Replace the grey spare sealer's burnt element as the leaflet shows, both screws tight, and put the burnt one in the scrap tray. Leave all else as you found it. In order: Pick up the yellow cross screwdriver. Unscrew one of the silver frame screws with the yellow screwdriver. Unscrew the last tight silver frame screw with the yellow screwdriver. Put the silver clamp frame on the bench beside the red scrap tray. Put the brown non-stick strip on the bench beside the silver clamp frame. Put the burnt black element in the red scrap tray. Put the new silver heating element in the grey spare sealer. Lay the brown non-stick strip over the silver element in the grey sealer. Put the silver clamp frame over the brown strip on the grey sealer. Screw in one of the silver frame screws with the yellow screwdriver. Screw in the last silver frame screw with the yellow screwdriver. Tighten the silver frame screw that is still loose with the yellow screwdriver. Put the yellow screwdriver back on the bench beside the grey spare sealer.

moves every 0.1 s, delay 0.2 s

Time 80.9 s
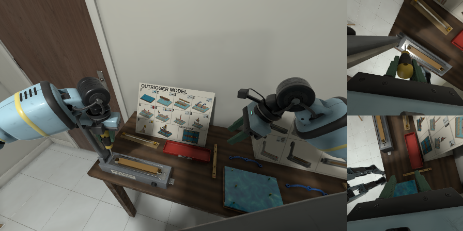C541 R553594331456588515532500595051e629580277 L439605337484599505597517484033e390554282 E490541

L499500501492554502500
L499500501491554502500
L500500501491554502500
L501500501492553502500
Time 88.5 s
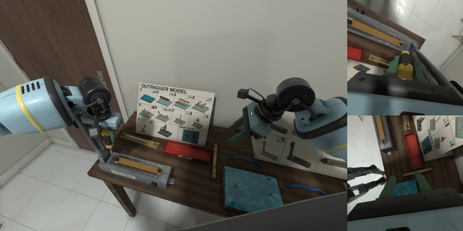C541 R553594331456588515532500595051e629580277 L439606338484599505402485487033e391548283 E490541

L498502500509445498500
L498502499509445498500
L498502499509445498500
L498502499508445498500
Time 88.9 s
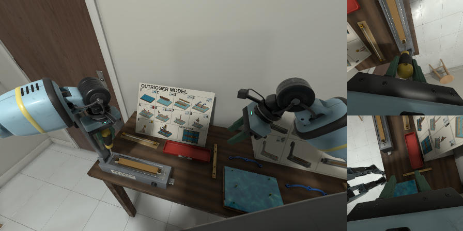C541 R553594331456588515532500595051e629580277 L439606338484599505452496412033e391550282 E490541

L498502499508444498500
L498502498509444498500
L499502498509445498500e499503498
L499502498508444498500
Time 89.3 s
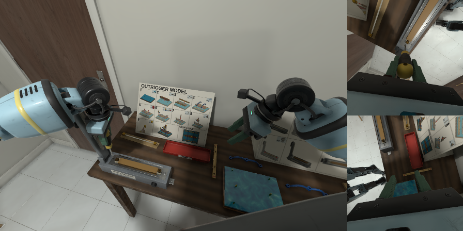C541 R553594331456588515532500595051e629580277 L438606337484599505532510406033e390552282 E490541

L500502499508445498500
L500502499508446499500
L500502499508445498500
L500502499508445498500
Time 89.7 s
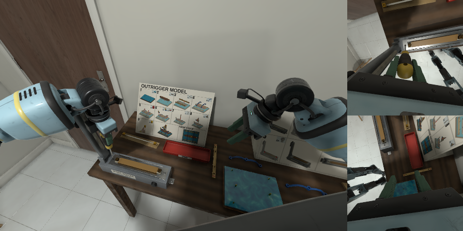C541 R553595331456588515532500595051e628581277 L439606337484599505586516452033e390554282 E490541

L500502499508444498500
L500502500508445498500
L500502500508445498500
L500502500508445498500
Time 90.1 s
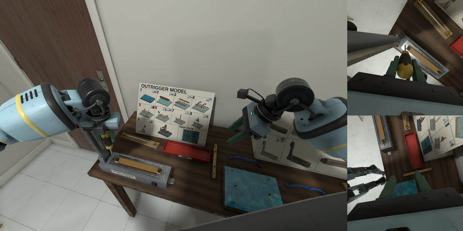C541 R553595331456588515532500595051e628581277 L439606337484599505594513533033e391557282 E490541

L500502500508445498500
L500502501508445498500e502505501
L500502501508445498500
L500502501507449498500
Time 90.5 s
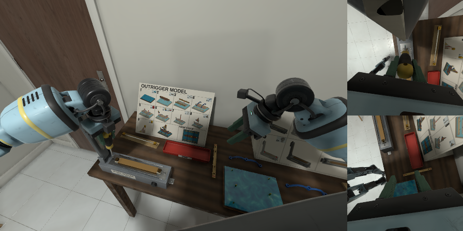C541 R553594331456588515532500595051e629581277 L440606337484599505539501592033e392560282 E490541

L499502501504468499500
L499502500501488500500
hold
hold
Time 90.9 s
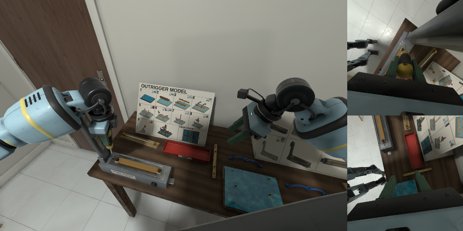C541 R553594331456588515532500595051e629580277 L440606338484599505491494599033e392562282 E490541

L500498499499503500500
L500495499498509500500e498488501
L501496499496526501500e497482501
L500498499493544502500
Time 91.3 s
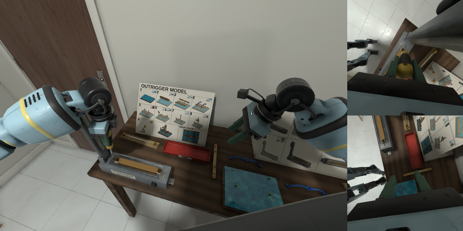C541 R553594331456588515532500595051e629580276 L440605337484599504497495600033e392560282 E490541

L500501499492553502500
L499500499492554502500
L499500499492554502500
L499499499492554502500
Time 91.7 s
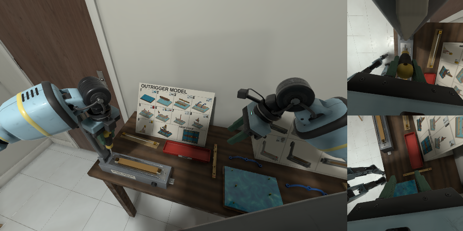C541 R553594331456588515532500595051e629580277 L440605337484599505565507576033e391556282 E490541

L499500499492553503500
L498499500492553503500
L499499501492554502500
L499500501491554502500
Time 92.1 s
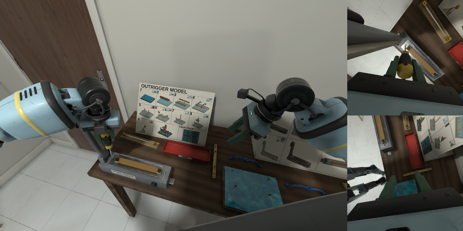C541 R553594331456588515532500595051e629580277 L439605337483598505599516505033e391553282 E490541

L499500500491554502500
L499499501492554502500e499492500
L499500501492553502500
L500500501492553502500
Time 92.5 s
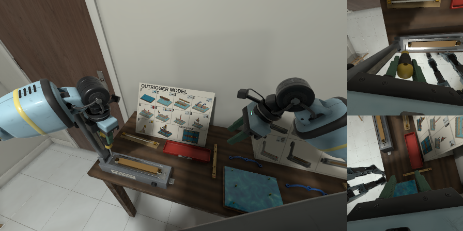C541 R553594331456588515532500595051e629580277 L439605337484599505569515429033e390551282 E490541

L500500501492554502500
L500499501492554502500
L500500501491554502500
L501500502491553503500
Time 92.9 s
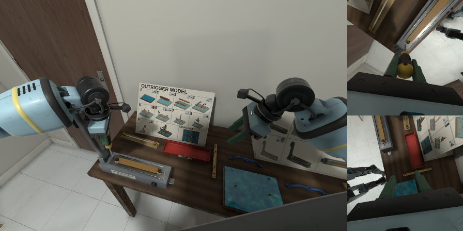C541 R553594331456588515532500595051e629580277 L438605337484599505495504400033e390549282 E490541

L501500502492554503500
L501500501492555502500
L501500500492554502500
L501500500491554502500
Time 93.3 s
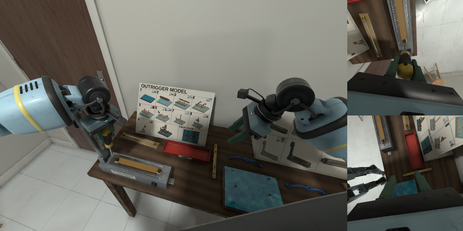C541 R553594331456588515532500595051e629580277 L439605338484599505424491435033e391548282 E490541

L501500500491554502500e502493501
L501500500492550502500
L501502500496531502500
L499506500499508501500
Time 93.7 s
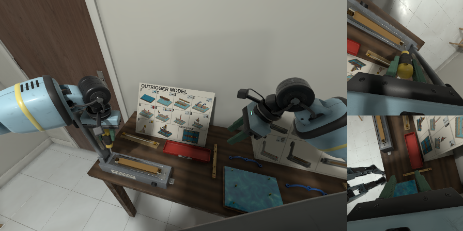C541 R553594331456588515532500595051e629580277 L439605338484599504402484509033e391546283 E490541

L499504501503479499500
L498503501507456498500
L498503500508447498500
L498502499509446498500
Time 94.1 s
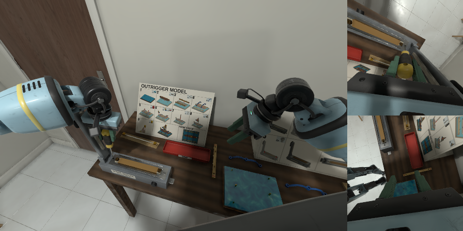C541 R553595331456588515532500595051e628581277 L439606339484599504402484486033e391547283 E490541

L498502499509445498500
L497502499509445498500
L497502499509444498500
L498502499509444498500
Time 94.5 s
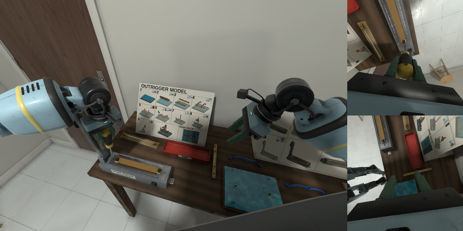C541 R553595331456588515532500595051e628581277 L439606338484599505443495418033e391549283 E490541

L498502499508444498500
L498502499508444498500e499502499
L499502498508444498500
L499502498508445498500
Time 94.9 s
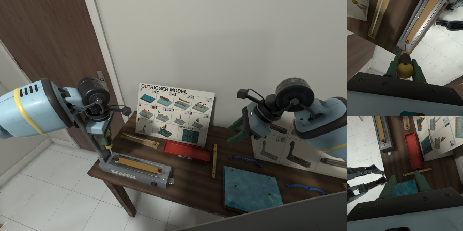C541 R553595331456588515532500595051e628581277 L438606338484599505522508403033e390550282 E490541

L499502498508444498500
L500502498508444498500
L500502499508445499500
L500502499507445498500
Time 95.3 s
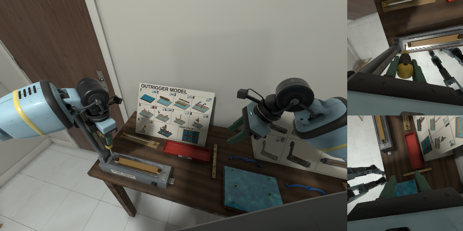C541 R553595331456588515532500595051e629581277 L439606337485599505586516452033e390552282 E490541

L500502499508445498500
L501502499508445498500
L500502500507445498500
L500502501507444498500
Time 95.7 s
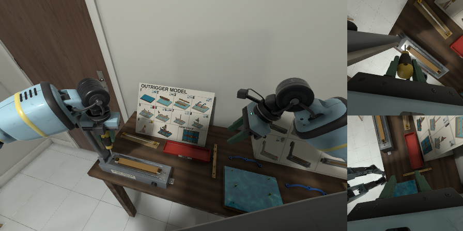C541 R553595331456588515532500595051e629581277 L439606337484599506594513532033e390555282 E490541

L500502500508445498500
L500502500508445498500e501505501
L500502501508445498500
L500502501507448498500
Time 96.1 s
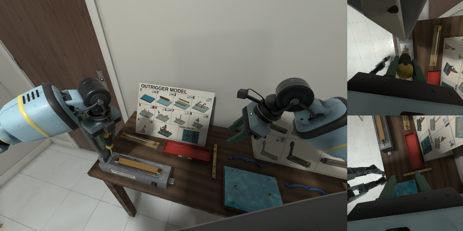C541 R553594331456588515532500595051e629580277 L440606337484599505540502592033e391558282 E490541

L499502500505468499500
L499502500502489500500
L499502500500497500500
hold
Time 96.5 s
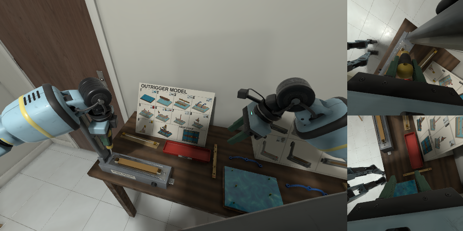C541 R553594331456588515532500595051e629580277 L440606337484599505492493599033e392559282 E490541

L500502500500500500500
L500498499499503500500
L501495499498509500500
L500496499496526501500
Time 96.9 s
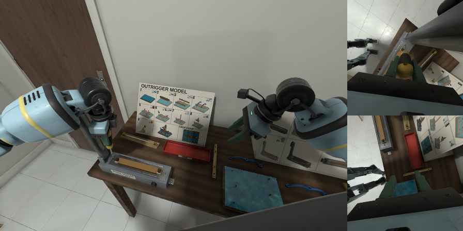C541 R553594331456588515532500595051e629580276 L440605337484599505493494600033e392559282 E490541

L500499499493544502500
L500500499492552502500
L499500499492553502500
L499500499492554502500
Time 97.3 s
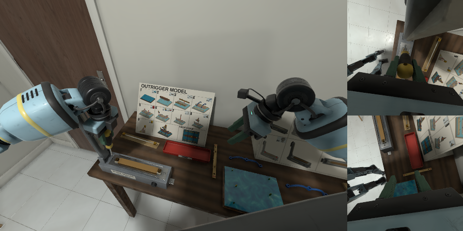C541 R553594331456588515532500595051e629580277 L440604337484599505548504588033e391557282 E490541

L499500499492554502500
L499500499492554503500e498491500
L498500500492554503500
L498499500492553502500
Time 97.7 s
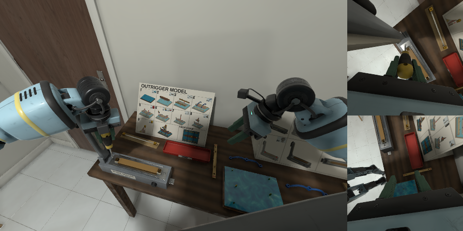C541 R553594331456588515532500595051e629580276 L439605336484599505596515524033e391554282 E490541

L499499501491553502500
L499499501491554502500
L499500501492554502500
L499500501492554502500
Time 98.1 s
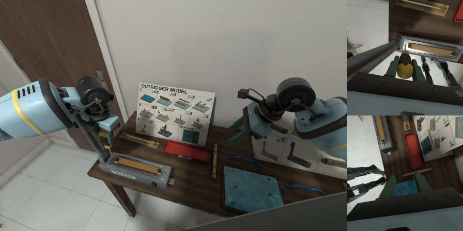C541 R553594331456588515532500595051e629580276 L439604337484599505582516446033e390552282 E490541

L500500501492554502500
L500500501491555502500
L500500501491554503500
L501499502492553502500e502492501
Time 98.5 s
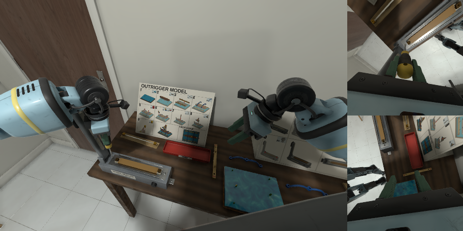C541 R553594331456588515532500595051e629580276 L438604337484599505515507401033e390550282 E490541

L501500501492553502500
L501500501492554502500
L501501501491555502500
L501499501492554502500
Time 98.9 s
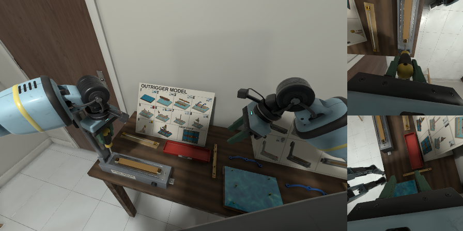C541 R553594331456588515532500595051e629580277 L439605338484599505439494421033e391548282 E490541

L501500500492554502500
L501500500492553503500
L501500500492550503500
L500503500495532501500
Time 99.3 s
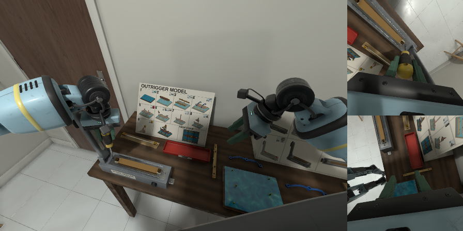C541 R553594331456588515532500595051e629580277 L439605338484599505402484491033e391547283 E490541

L500505500499507500500
L499504500503479499500
L498503500507457498500
L498503500508446498500
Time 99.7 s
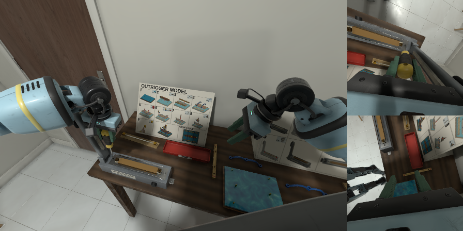C541 R553594331456588515532500595051e629580277 L439605338484599505402483506033e391547283 E490541

L498502500508445498500e499501500
L498502500509445498500
L498502499509445498500
L498502499509445498500
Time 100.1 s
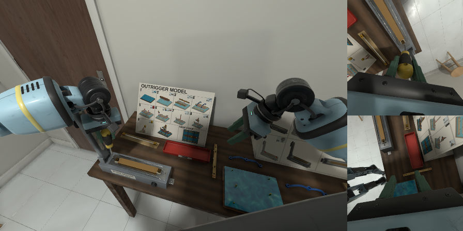C541 R553594331456588515532500595051e629581277 L439605338484599505428491431033e391548282 E490541

L498502499509444498500
L498502499508445498500
L498502498508445498500
L499502498509444498500
